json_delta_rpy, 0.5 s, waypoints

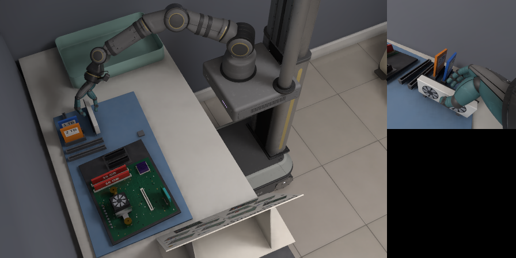R 675 -52 79, 1 50 -86, 100 -2 0, 34, tips 12 16 105, 20 62 105, 5 62 105. Base. Camera 723 1065 1398, -23 -54 -81, -91 42 -2

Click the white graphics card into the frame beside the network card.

{"arm": {"position": {"x": 0.3, "y": 3.4, "z": -11.7}, "grip": 0.37, "thumb": {"thumb_x": 0.0, "thumb_y": 4.0, "thumb_z": 0.0}, "index": {"index_x": 0.0, "index_y": -2.0, "index_z": 0.0}, "middle": {"middle_x": 0.0, "middle_y": -3.0, "middle_z": 0.0}}, "base": {"forward": 0.0, "left": 0.1, "turn_left": 0.0}}
